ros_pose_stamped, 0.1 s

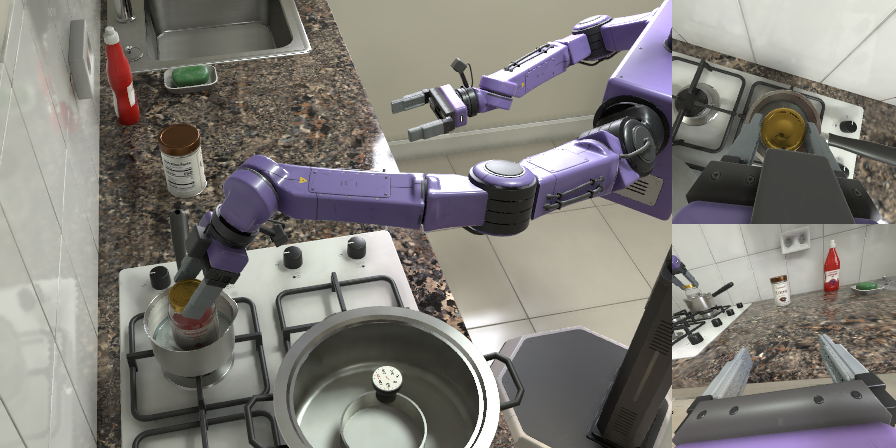R 522 108 64, 64 76 -14, 76 -65 0, 94. L 512 796 173, 35 44 -83, 78 -63 -1, 60. Camera -85 1321 1048, 39 -61 -69, -84 -54 0
right_pose: {position: {x: 0.5218, y: 0.1083, z: 0.0644}, orientation: {x: -0.686, y: -0.317, z: -0.594, w: 0.277}}
right_gripper: {position: 0.0939}
left_pose: {position: {x: 0.5119, y: 0.7964, z: 0.1731}, orientation: {x: -0.863, y: -0.412, z: -0.263, w: 0.129}}
left_gripper: {position: 0.0602}

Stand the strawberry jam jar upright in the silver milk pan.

right_pose: {position: {x: 0.5215, y: 0.1071, z: 0.0648}, orientation: {x: -0.685, y: -0.316, z: -0.595, w: 0.277}}
left_pose: {position: {x: 0.5114, y: 0.7956, z: 0.1591}, orientation: {x: -0.863, y: -0.412, z: -0.263, w: 0.129}}
left_gripper: {position: 0.0463}
